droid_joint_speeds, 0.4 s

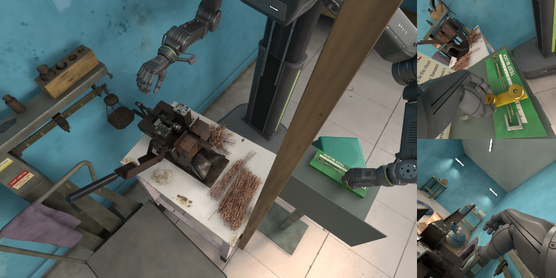R joints 2 12 -21 118 -6 -38 18, 536 -83 285, 64 18 -75, 72 20 67, 35, tips 12 15 105, 18 63 106, 3 63 105, -10 64 102, -23 65 92. L joints -37 56 22 66 105 -71 -113, 206 567 79, -4 7 -100, -47 88 8, 17, tips 12 -21 104, 21 -52 105, 5 -51 105, -8 -36 47, -18 -35 43. Torso joints 859. Base. Camera 771 460 925, -33 -38 -87, -73 69 -2

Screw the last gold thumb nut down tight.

[0.00, 0.00, 0.00, 0.00, 0.00, 0.00, 0.00, 0.56, 0.000, 0.000, 0.000, 0.000, 0.000, 0.000, 0.000, 0.000, 0.000, 0.000, 0.000, 0.000, 0.000, 0.000, 0.000, -0.09, -0.06, 0.10, 0.08, 0.00, 0.13, 0.24, 0.93, -0.001, 0.071, 0.027, 0.008, -0.036, 0.013, 0.002, -0.037, 0.018, 0.000, 0.000, 0.000, 0.000, 0.000, 0.000, 0.000, 0.000, 0.000, 0.000]
